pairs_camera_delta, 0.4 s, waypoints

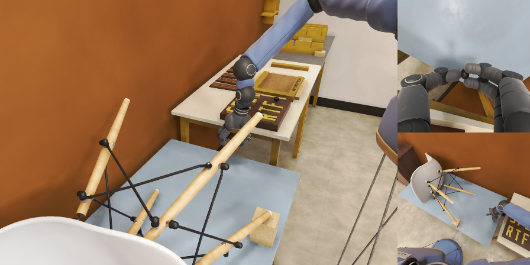R 143 56 1382, -15 78 61, -98 -3 -20, 4, tips 0 -16 158, 15 10 160, -15 11 160. Base. Camera 889, 0 -86 -51

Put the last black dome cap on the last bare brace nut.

position x=-47 y=-54 z=-122 rotation rx=+15.3 ry=-24.4 rz=+2.4 grip=-4 thumb thumb_x=+0 thumb_y=+2 thumb_z=-1 index index_x=+0 index_y=-2 index_z=+0 middle middle_x=+0 middle_y=-2 middle_z=-1 | base forward=+0 left=+0 turn_left=+0.0
